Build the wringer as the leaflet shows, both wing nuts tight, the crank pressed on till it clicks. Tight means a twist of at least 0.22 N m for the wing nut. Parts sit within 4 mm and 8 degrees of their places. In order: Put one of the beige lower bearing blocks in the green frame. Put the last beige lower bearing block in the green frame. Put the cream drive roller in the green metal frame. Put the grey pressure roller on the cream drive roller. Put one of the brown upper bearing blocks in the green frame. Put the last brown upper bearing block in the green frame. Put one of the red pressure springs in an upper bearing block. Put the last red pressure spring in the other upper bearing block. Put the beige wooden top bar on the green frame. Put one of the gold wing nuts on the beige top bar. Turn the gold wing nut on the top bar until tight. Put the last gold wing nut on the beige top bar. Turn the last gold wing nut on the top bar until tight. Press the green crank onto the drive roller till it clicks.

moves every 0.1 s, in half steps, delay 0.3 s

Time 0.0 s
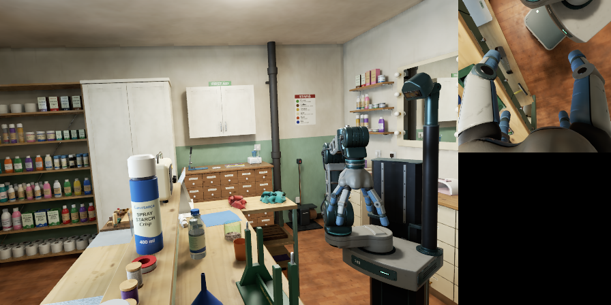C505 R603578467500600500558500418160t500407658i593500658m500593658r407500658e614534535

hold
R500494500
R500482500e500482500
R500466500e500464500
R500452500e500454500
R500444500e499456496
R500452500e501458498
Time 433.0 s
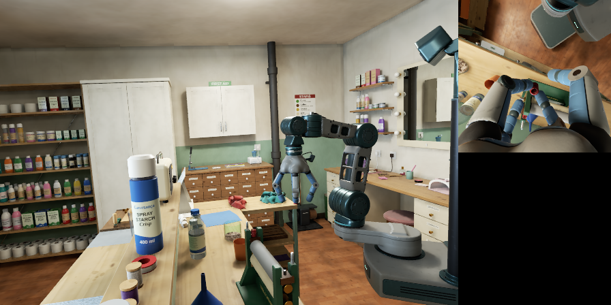C505 R557566485500600500481500402013t500482658i547500657m500514657r453500658e626514504

R492500493 B500500500
R482500484500498500500
R467502468500494500500
R455504453500492500500
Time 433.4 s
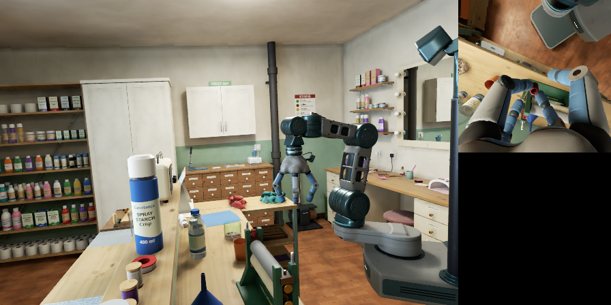C505 R557566485500600500481500402013t500482658i547500657m500514657r453500658e626514504

R441504436500492500500
R434504425500490500500
R435506417499488502500
R441506413499488502500
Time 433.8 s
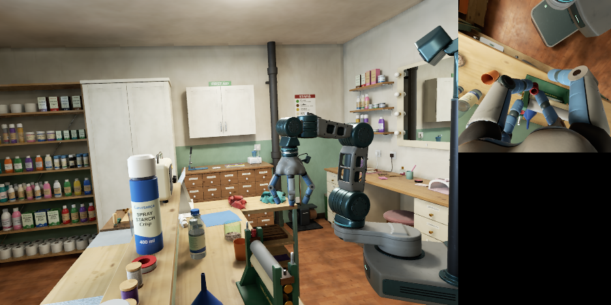C505 R551567479500600500484500401013t500482658i547500657m500514657r453500658e619513501

R448504409499488502500
R454506404500486500500
R467506403502486501500
R480506401501486503500
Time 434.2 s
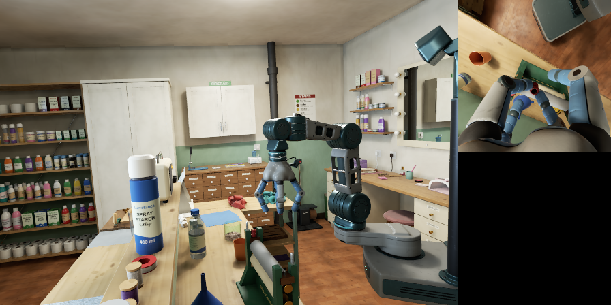C505 R538568462500600500492500400013t500482658i547500657m500514657r453500658e603513491

R492506398499484502500
R499508396500482500500
R501510395500482500500
R500512399500482500500
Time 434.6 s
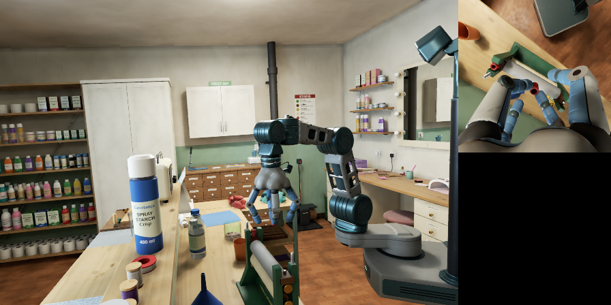C505 R530569442501600502502502400013t500482658i547500657m500514657r453500658e591516478

R502514412500482500500
R505514428500486500500
R504512451499490502500
R503510472499494502500
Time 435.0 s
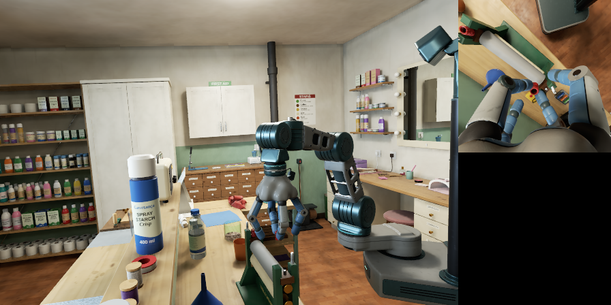C505 R530571420501600502515502401013t500482658i547500657m500514657r453500658e585520463

R502506488
hold
hold
hold
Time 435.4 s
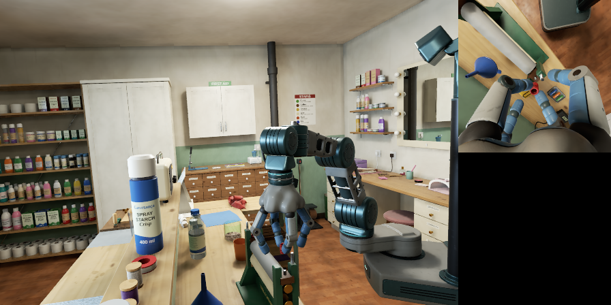C505 R531574408500600503523503403013t500482658i547500657m500514657r453500658e582523455

R499504502
R499508502
R501516503
R502522501
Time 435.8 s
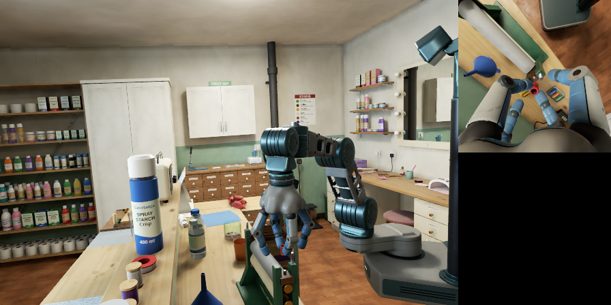C505 R531574408500600502523502403013t500482658i547500657m500514657r453500658e582523455

R499528502
R499530502
R499530502
R502526501
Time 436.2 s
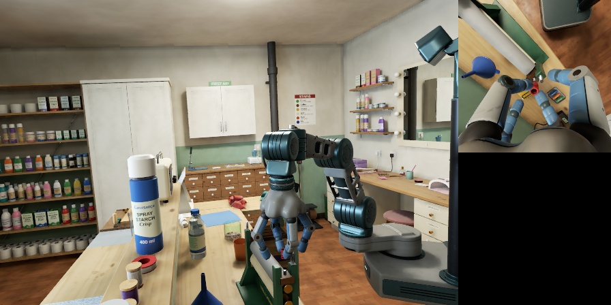C505 R531577408500600503523503403013t500482658i547500657m500514657r453500658e581524456

R502522501
R502518501
R502516501
R500514500
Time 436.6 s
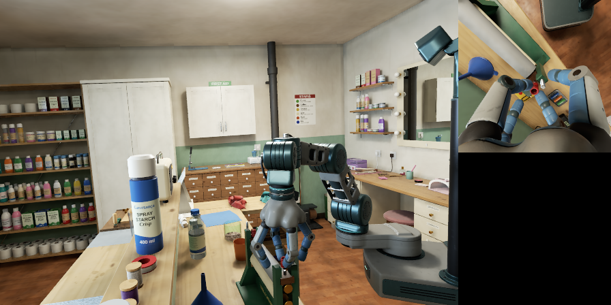C505 R531583408500600503523503403013t500482658i547500657m500514657r453500658e577528459

R500510500
R499506502
hold
hold
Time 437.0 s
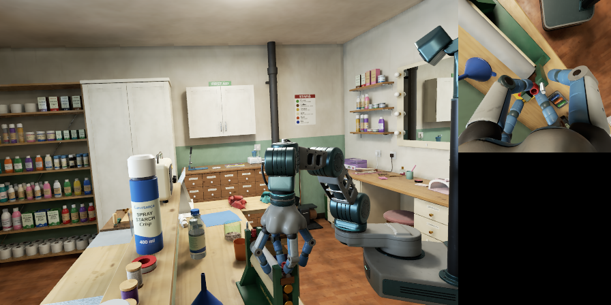C505 R531586408500600503523503403013t500482658i547500657m500514657r453500658e576531460

R500500500
hold
Rt500497499m500503500r499500500
hold
R500500500500498500500t500497499
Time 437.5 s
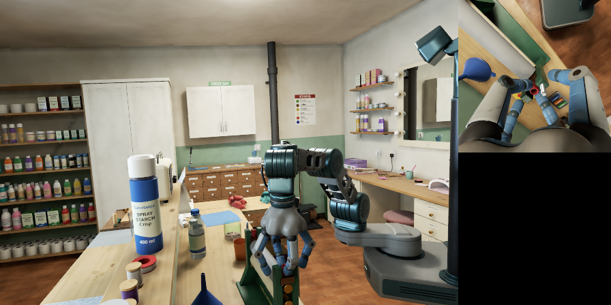C505 R531587408500600502523502403013t500482658i547500657m500514657r453500658e575532460

Rt500496500m500503500
Rt500494501
Rm500503500
hold
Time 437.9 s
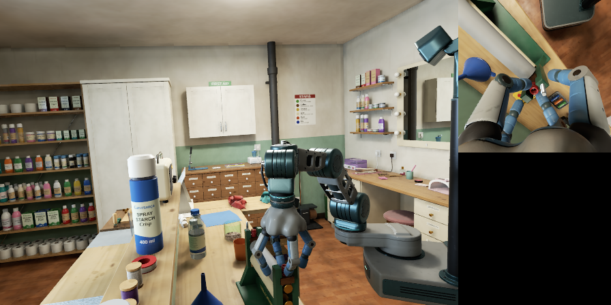C505 R531587408500600502524502403019t500479656i547500657m500517657r453500658e575532460

Rm500503500
hold
Rm500502500
Rm500502500
Rm500502500
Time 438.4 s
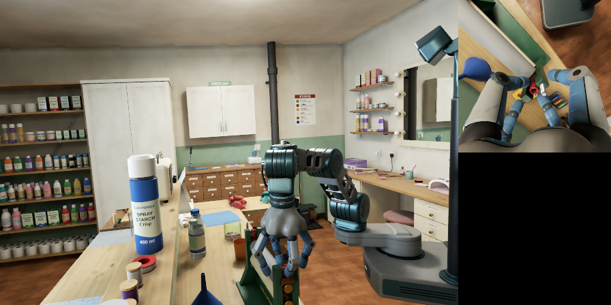C505 R531587408500600502524502403029t500474657i547500657m500521658r453500658e575532460

Rm500502500
Rt500488500i492500500m500516500r509500500
R500496500t500481500i499500500m500522500r502500500
R499488502
R499472502
R500458506500502500500
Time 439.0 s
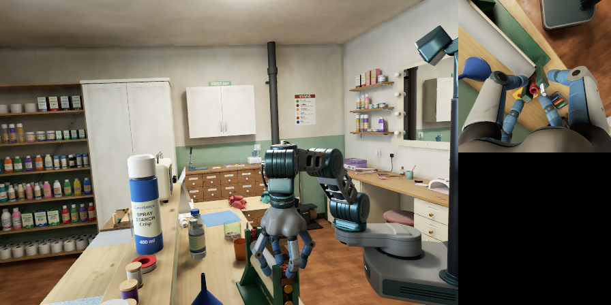C505 R531587408500600502524502403044t500467658i544500657m500530658r456500658e575532460

R500450519500508500500
R497446539502514501500
R495452566502522501500
R494464587502528501500
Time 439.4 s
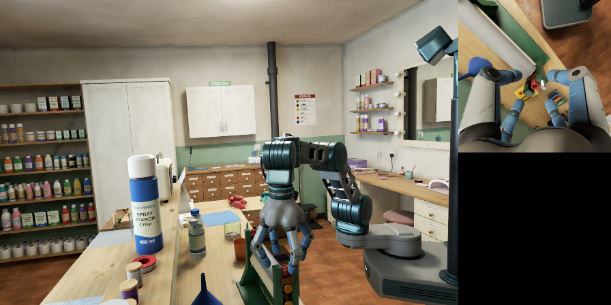C505 R531581409501600502523502403071t500455657i546500657m500545658r455500658e578527459

R495476604500532500500
R499484611499534502500
R503488611499532502500
R509488611500530500500
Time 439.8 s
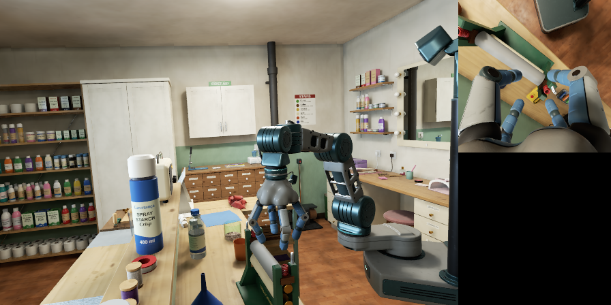C505 R530572424501600502506502400072t500455657i546500657m500545658r455500658e584520465

R521492608500528500500
R533492604500526500500
R546492602500524500500
R558494597498522499500e581486554
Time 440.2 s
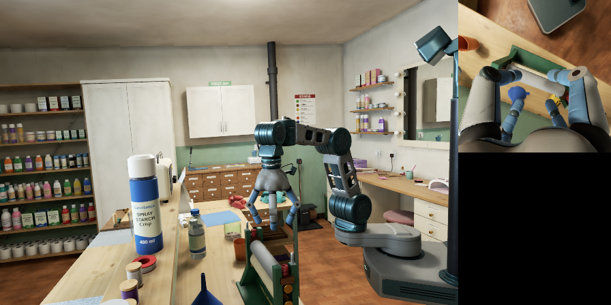C505 R531570447500600501483501402072t500455657i546500657m500545658r455500658e591516481

R566494592501522498500e592490548
R570494587501520498500e590498545
R568492575501518498500
R559492562500516500500
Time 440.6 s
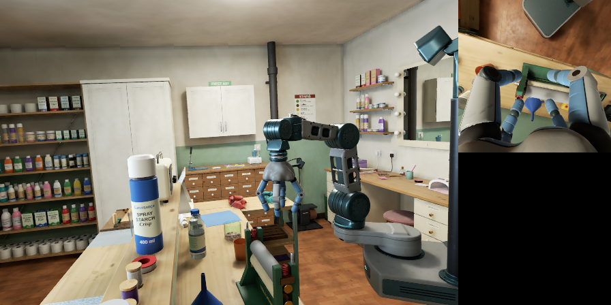C505 R542568468499600500466500406072t500455657i546500657m500545658r455500658e604513495

R545494542501512498500
R527496526501506498500
R513498511
R503498503
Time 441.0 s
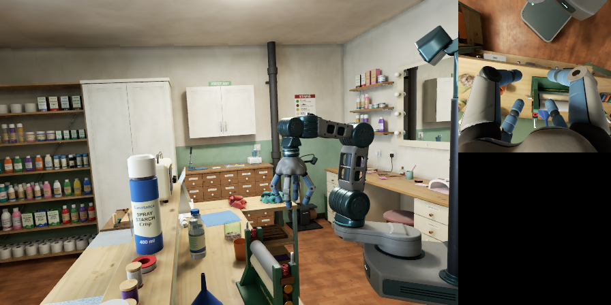C505 R555567483499600500454500411072t500455657i546500657m500545658r455500658e622513504

hold
hold
B499500499
B495500491
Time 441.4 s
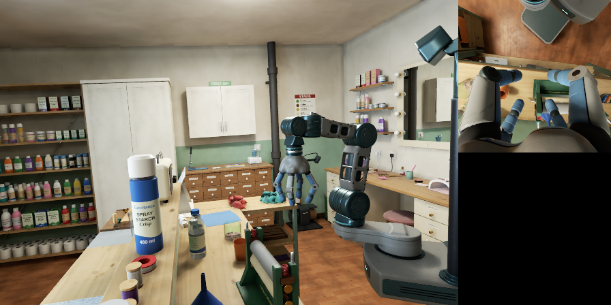C505 R557566486500600500452500412072t500455657i546500657m500545658r455500658e626514506

B487500477
B477501460
R504498501 B469501447
R504498501500502500500 B464502438
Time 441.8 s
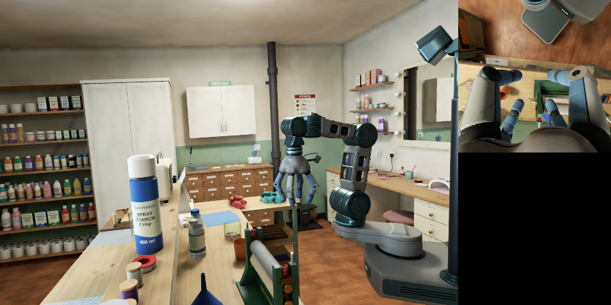C505 R559567487500600500451500413072t500455657i546500657m500545658r455500658e626514506

R502500501 B461502433
B460503431
B462502435
B466502443
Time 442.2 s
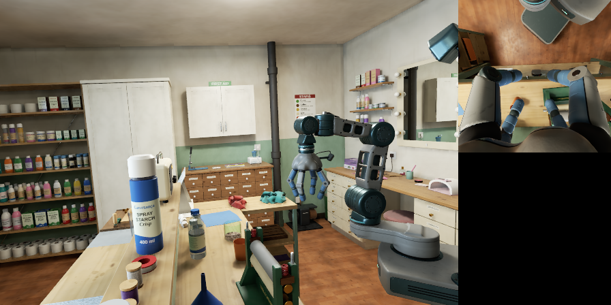C505 R575566499500600500436501423072t500455657i546500657m500545658r455500658e642514506

B473501455
B481501468
B490500485
R496500499
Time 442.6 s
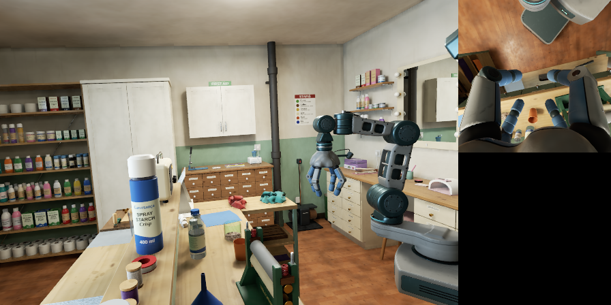C505 R594566508500600500423500436072t500455657i546500657m500545658r455500658e663514502

R496500499500498500500
hold
hold
hold
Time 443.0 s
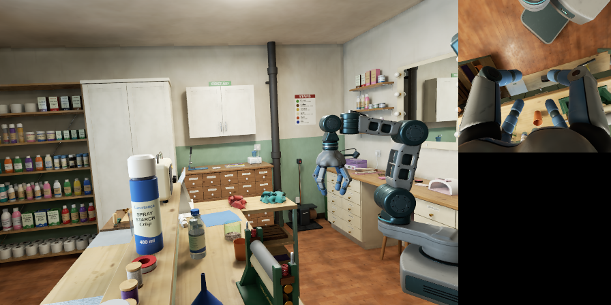C505 R599566509500600500420500439072t500455657i546500657m500545658r455500658e669514500

hold
hold
B504500496
B510500490
B516500483
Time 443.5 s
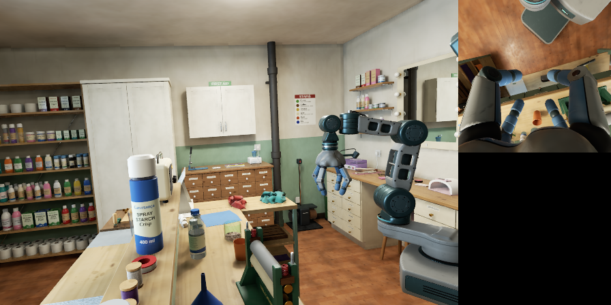C505 R599566509500600500421500439072t500455657i546500657m500545658r455500658e669514500

B522500477
B527499471
B533499465
B539499461
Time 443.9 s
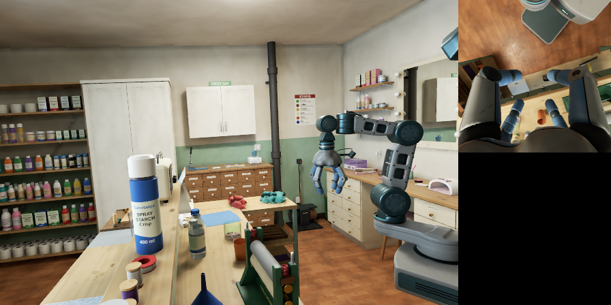C505 R597566516500600500419500442072t500455657i546500657m500545658r455500658e667514503

B544498457
R499500502 B548498451
R503500503 B553497447
R501500503 B557497444
